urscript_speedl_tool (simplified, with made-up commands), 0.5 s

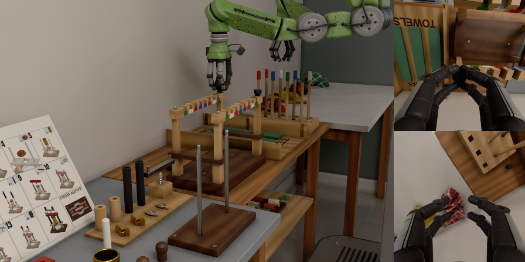R 402 264 2262, -3 100 -2, -89 -4 -45, 33, tips 18 -25 146, 18 25 147, -18 24 146, -18 -25 147. L 74 280 1609, 0 100 -2, -46 -2 -89, 0, tips 19 7 145, 18 -7 146, -18 -6 145, -18 7 146. Base. Camera 1301, 0 26 96, 100 2 0

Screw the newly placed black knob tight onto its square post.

right: speedl(in_tool([0.000, 0.000, 0.000, 0.00, 0.00, 0.00]), a=5)
right: rq_move(189)
right: set_thumb([0.000, 0.000, 0.000])
right: set_index([0.000, 0.000, 0.000])
right: set_middle([0.000, 0.000, 0.000])
right: set_ring([0.000, 0.000, 0.000])
left: speedl(in_tool([0.000, 0.000, -0.001, 0.00, -0.01, 2.08]), a=5)
left: rq_move(255)
left: set_thumb([0.000, 0.000, 0.000])
left: set_index([0.000, -0.002, 0.000])
left: set_middle([0.000, -0.002, 0.002])
left: set_ring([0.000, 0.004, 0.000])
set_base([0.000, 0.000, 0.000])
